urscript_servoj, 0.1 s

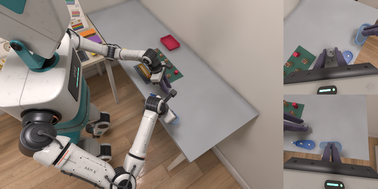R joints 55 30 -59 104 -135 83 37, 557 -90 82, 46 19 -87, 38 -92 0, 7. L joints 43 17 -39 96 -146 90 16, 577 74 68, 43 -23 -87, -46 -89 1, 36. Torso joints 350. Base. Camera 344 -427 866, 8 52 -85, 99 -14 0
servoj([0.9640, 0.5305, -1.0214, 1.8165, -2.3623, 1.4561, 0.6464]) # right
rq_move(241) # right
servoj([0.7528, 0.2951, -0.6844, 1.6799, -2.5474, 1.5707, 0.2832]) # left
rq_move(183) # left
set_torso([0.350])
set_base([0.000, 0.000, 0.0000])

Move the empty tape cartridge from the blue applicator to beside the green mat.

rq_move(255) # right
servoj([0.7513, 0.3050, -0.6695, 1.6060, -2.5942, 1.5182, 0.3271]) # left
rq_move(254) # left
set_base([0.000, 0.000, 0.0002])
